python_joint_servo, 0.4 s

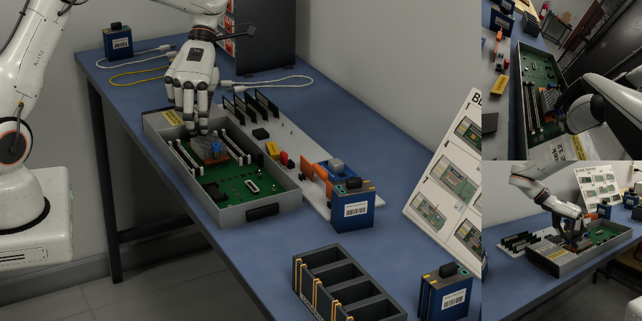R joints -34 31 86 -66 127 108, 502 183 945, -6 -11 -99, -42 -90 12, 11, tips 20 52 176, 34 82 178, 9 85 178, -14 61 80, -31 59 72. Torso joints 472. Base. Camera 286 -1494 1805, 16 86 -49, 98 -19 -2
arm.servo_j([-0.599, 0.546, 1.508, -1.145, 2.215, 1.878])
arm.gripper.move(0.011)
arm.move_thumb(0.020, 0.052, 0.176)
arm.move_index(0.034, 0.082, 0.178)
arm.move_middle(0.009, 0.085, 0.178)
arm.move_ring(-0.014, 0.061, 0.080)
arm.move_little(-0.031, 0.059, 0.072)
torso.move(0.472)
base.move(0.000, 0.000, 0.000)

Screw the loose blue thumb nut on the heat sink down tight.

arm.servo_j([-0.638, 0.486, 1.600, -1.150, 2.080, 1.849])
arm.gripper.move(0.025)
arm.move_thumb(0.021, 0.044, 0.176)
arm.move_index(0.033, 0.090, 0.177)
arm.move_middle(0.009, 0.093, 0.177)
arm.move_ring(-0.014, 0.058, 0.085)
arm.move_little(-0.030, 0.057, 0.077)
